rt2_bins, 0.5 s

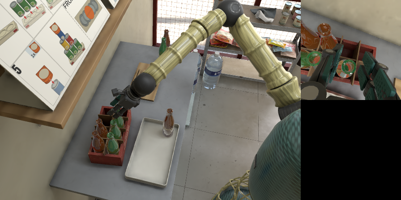R 836 -18 210, 58 10 -81, 15 -99 -1, 42. Camera 468 631 1167, 19 -60 -77, -95 -30 0

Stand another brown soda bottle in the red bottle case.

0 126 127 143 128 128 128 159
